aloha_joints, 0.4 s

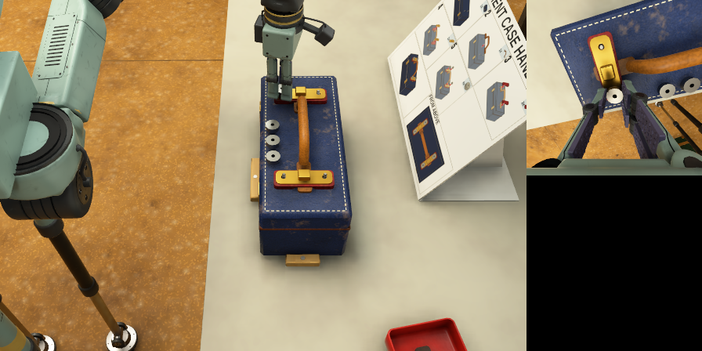R joints -87 108 71 106 67 102 -5, 609 221 964, 0 0 -100, -34 -94 0, 23. Torso joints 577. Base. Camera 521 -524 1639, 4 62 -78, 100 -8 -1
[-1.517, 1.890, 1.239, 1.845, 1.163, 1.784, -0.083, 0.19, 0.577, 0.000, 0.000, 0.000]

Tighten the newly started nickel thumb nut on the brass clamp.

[-1.510, 1.875, 1.230, 1.846, 1.176, 1.797, 0.332, 0.31, 0.578, 0.000, 0.000, 0.000]
